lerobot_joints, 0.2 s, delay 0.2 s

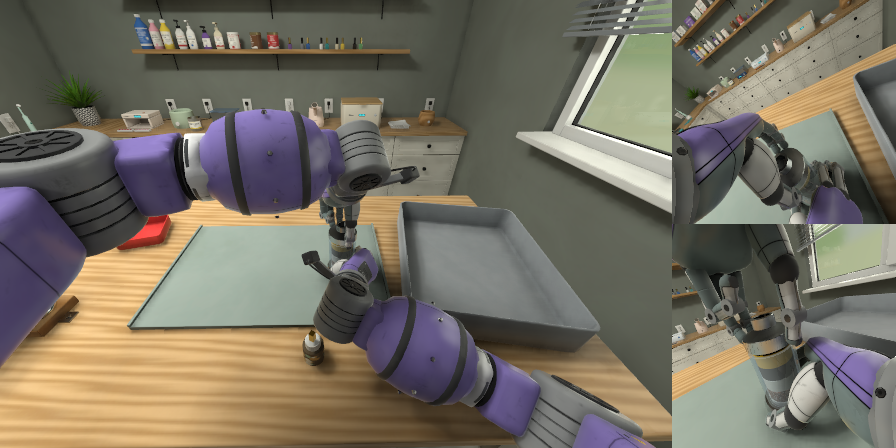R joints 68 18 -64 105 -15 -89 129, 590 -4 30, 64 40 -65, 60 -79 10, 57, tips 15 10 124, 24 77 126, 7 87 126, -10 43 56. L joints 123 15 -94 88 58 -90 94, 589 -6 124, 0 -1 -100, -94 -33 0, 61, tips 15 -9 124, 24 -85 125, 7 -85 125, -10 -40 66. Torso joints 417. Base. Head 1 35. Camera 179 1 434, 81 1 -58, 1 -100 0
{"right_j1.pos": 68.3, "right_j2.pos": 18.0, "right_j3.pos": -63.7, "right_j4.pos": 105.4, "right_j5.pos": -15.1, "right_j6.pos": -88.7, "right_j7.pos": 129.3, "right_grip.pos": 59, "right_thumb_x.pos": 15.4, "right_thumb_y.pos": 10.3, "right_thumb_z.pos": 124.1, "right_index_x.pos": 24.4, "right_index_y.pos": 77.3, "right_index_z.pos": 125.7, "right_middle_x.pos": 6.5, "right_middle_y.pos": 87.1, "right_middle_z.pos": 125.6, "right_ring_x.pos": -10.2, "right_ring_y.pos": 43.0, "right_ring_z.pos": 55.7, "left_j1.pos": 122.7, "left_j2.pos": 14.6, "left_j3.pos": -93.6, "left_j4.pos": 88.5, "left_j5.pos": 58.4, "left_j6.pos": -89.7, "left_j7.pos": 93.9, "left_grip.pos": 64, "left_thumb_x.pos": 14.7, "left_thumb_y.pos": -8.9, "left_thumb_z.pos": 124.3, "left_index_x.pos": 23.7, "left_index_y.pos": -84.9, "left_index_z.pos": 125.3, "left_middle_x.pos": 6.6, "left_middle_y.pos": -85.1, "left_middle_z.pos": 125.4, "left_ring_x.pos": -9.8, "left_ring_y.pos": -40.4, "left_ring_z.pos": 66.0, "t1.pos": 416.6, "forward.pos": 0.0, "left.pos": 0.0, "turn_left.pos": 0.0, "pan.pos": 0.7, "tilt.pos": 35.5}

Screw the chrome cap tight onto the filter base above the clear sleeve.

{"right_j1.pos": 68.1, "right_j2.pos": 17.9, "right_j3.pos": -64.0, "right_j4.pos": 104.8, "right_j5.pos": -15.3, "right_j6.pos": -88.4, "right_j7.pos": 129.4, "right_grip.pos": 44, "right_thumb_x.pos": 12.9, "right_thumb_y.pos": 38.1, "right_thumb_z.pos": 119.2, "right_index_x.pos": 22.8, "right_index_y.pos": 64.1, "right_index_z.pos": 123.5, "right_middle_x.pos": 6.0, "right_middle_y.pos": 71.9, "right_middle_z.pos": 123.3, "right_ring_x.pos": -10.1, "right_ring_y.pos": 42.1, "right_ring_z.pos": 56.3, "left_j1.pos": 122.6, "left_j2.pos": -3.8, "left_j3.pos": -95.5, "left_j4.pos": 58.5, "left_j5.pos": 68.4, "left_j6.pos": -111.0, "left_j7.pos": 125.1, "left_grip.pos": 63, "left_thumb_x.pos": 14.6, "left_thumb_y.pos": -9.0, "left_thumb_z.pos": 124.3, "left_index_x.pos": 23.7, "left_index_y.pos": -84.7, "left_index_z.pos": 125.3, "left_middle_x.pos": 6.6, "left_middle_y.pos": -85.8, "left_middle_z.pos": 125.4, "left_ring_x.pos": -9.8, "left_ring_y.pos": -39.9, "left_ring_z.pos": 65.5, "t1.pos": 417.5, "forward.pos": 0.0, "left.pos": 0.0, "turn_left.pos": 0.0, "pan.pos": 0.7, "tilt.pos": 35.4}
